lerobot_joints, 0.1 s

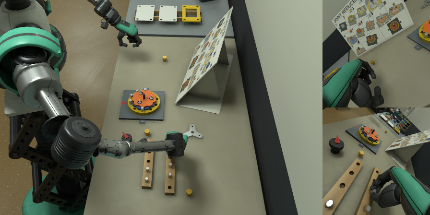R joints 79 78 -111 94 132 -41 -83, 397 -338 44, 1 2 -100, 37 93 2, 2, tips 15 38 124, 24 55 126, 6 57 125, -10 40 61, -21 39 56. L joints 89 83 -116 127 43 -36 46, 396 258 100, 1 0 -100, -94 34 -1, 11, tips 17 -28 106, 17 -66 108, 6 -44 74, -10 -40 66, -21 -39 59. Torso joints 362. Base. Camera 141 -1041 1051, 21 67 -72, 95 -30 0
{"right_j1.pos": 78.8, "right_j2.pos": 78.1, "right_j3.pos": -110.5, "right_j4.pos": 93.7, "right_j5.pos": 131.6, "right_j6.pos": -40.9, "right_j7.pos": -82.6, "right_grip.pos": 3, "right_thumb_x.pos": 14.8, "right_thumb_y.pos": 38.2, "right_thumb_z.pos": 123.9, "right_index_x.pos": 23.8, "right_index_y.pos": 54.7, "right_index_z.pos": 125.6, "right_middle_x.pos": 6.3, "right_middle_y.pos": 56.6, "right_middle_z.pos": 125.3, "right_ring_x.pos": -9.7, "right_ring_y.pos": 39.9, "right_ring_z.pos": 61.1, "right_little_x.pos": -20.6, "right_little_y.pos": 39.4, "right_little_z.pos": 55.6, "left_j1.pos": 88.6, "left_j2.pos": 83.3, "left_j3.pos": -116.1, "left_j4.pos": 126.6, "left_j5.pos": 43.3, "left_j6.pos": -36.4, "left_j7.pos": 45.6, "left_grip.pos": 12, "left_thumb_x.pos": 17.1, "left_thumb_y.pos": -28.4, "left_thumb_z.pos": 106.0, "left_index_x.pos": 17.5, "left_index_y.pos": -65.5, "left_index_z.pos": 107.7, "left_middle_x.pos": 6.1, "left_middle_y.pos": -43.5, "left_middle_z.pos": 74.1, "left_ring_x.pos": -9.9, "left_ring_y.pos": -40.3, "left_ring_z.pos": 65.8, "left_little_x.pos": -20.9, "left_little_y.pos": -39.5, "left_little_z.pos": 59.2, "t1.pos": 362.0, "forward.pos": 0.0, "left.pos": 0.0, "turn_left.pos": 0.0}

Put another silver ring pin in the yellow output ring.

{"right_j1.pos": 80.2, "right_j2.pos": 79.3, "right_j3.pos": -109.9, "right_j4.pos": 95.5, "right_j5.pos": 129.7, "right_j6.pos": -42.2, "right_j7.pos": -80.1, "right_grip.pos": 0, "right_thumb_x.pos": 16.2, "right_thumb_y.pos": 48.9, "right_thumb_z.pos": 120.2, "right_index_x.pos": 22.5, "right_index_y.pos": 49.0, "right_index_z.pos": 123.5, "right_middle_x.pos": 5.9, "right_middle_y.pos": 50.6, "right_middle_z.pos": 122.9, "right_ring_x.pos": -9.8, "right_ring_y.pos": 40.0, "right_ring_z.pos": 59.4, "right_little_x.pos": -20.7, "right_little_y.pos": 39.4, "right_little_z.pos": 53.9, "left_j1.pos": 88.6, "left_j2.pos": 83.3, "left_j3.pos": -116.2, "left_j4.pos": 126.6, "left_j5.pos": 43.3, "left_j6.pos": -36.4, "left_j7.pos": 45.6, "left_grip.pos": 12, "left_thumb_x.pos": 18.0, "left_thumb_y.pos": -28.3, "left_thumb_z.pos": 106.3, "left_index_x.pos": 17.5, "left_index_y.pos": -65.8, "left_index_z.pos": 107.5, "left_middle_x.pos": 6.1, "left_middle_y.pos": -43.7, "left_middle_z.pos": 73.6, "left_ring_x.pos": -9.9, "left_ring_y.pos": -40.3, "left_ring_z.pos": 65.6, "left_little_x.pos": -21.1, "left_little_y.pos": -39.1, "left_little_z.pos": 59.2, "t1.pos": 362.0, "forward.pos": 0.0, "left.pos": 0.0, "turn_left.pos": 0.0}
